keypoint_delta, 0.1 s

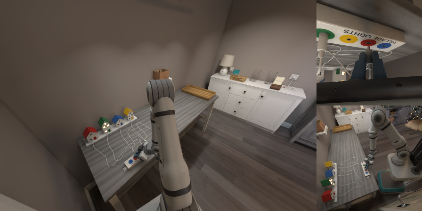R -157 705 433, -70 70 14, -20 0 -98, 11. Base. Camera 1551, 0 55 84, 100 0 0

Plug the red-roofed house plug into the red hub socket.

R500506500498500489502500511 B500500500
